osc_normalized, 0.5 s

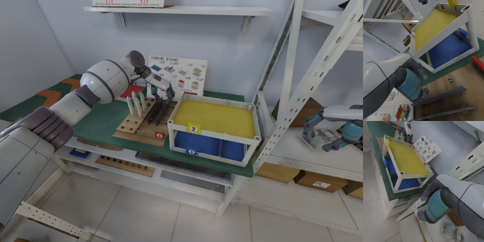R 514 -467 230, 0 0 -100, 91 41 0, 34, tips 22 30 154, 29 85 155, 6 85 154. L 906 90 136, 18 -5 -98, 11 99 -3, 28, tips 21 -34 153, 34 -82 155, 9 -82 154. Base. Head -1 42. Camera 215 -1 593, 74 -1 -67, -2 -100 0

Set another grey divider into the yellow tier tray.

[0.000, 0.000, 0.000, 0.000, 0.000, 0.000, 0.42, 0.000, 0.000, 0.000, 0.000, 0.000, 0.000, 0.000, 0.000, 0.000, 0.161, 0.085, -0.204, 0.022, -0.029, -0.201, 0.53, 0.000, 0.000, 0.000, 0.000, 0.000, 0.000, 0.000, 0.000, 0.000, 0.000, 0.000, 0.000, 0.000, 0.000]
